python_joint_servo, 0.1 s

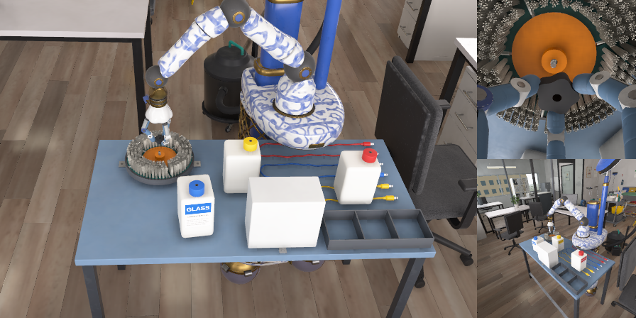R joints 86 42 -1 93 1 45 -169, 85 -503 127, 0 1 -100, 16 99 1, 34, tips 0 -25 146, 23 13 146, -21 11 146. Torso joints 529. Base. Camera 1584 -678 1272, -74 23 -63, 25 97 6
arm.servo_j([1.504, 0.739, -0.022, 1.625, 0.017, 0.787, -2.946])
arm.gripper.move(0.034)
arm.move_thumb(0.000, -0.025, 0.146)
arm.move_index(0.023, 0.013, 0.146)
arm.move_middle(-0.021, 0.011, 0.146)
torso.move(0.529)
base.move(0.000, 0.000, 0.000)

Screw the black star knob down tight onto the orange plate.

arm.servo_j([1.525, 0.759, 0.003, 1.613, -0.007, 0.780, -2.930])
arm.gripper.move(0.019)
arm.move_thumb(0.001, -0.018, 0.144)
arm.move_index(0.014, 0.004, 0.142)
arm.move_middle(-0.019, 0.010, 0.145)
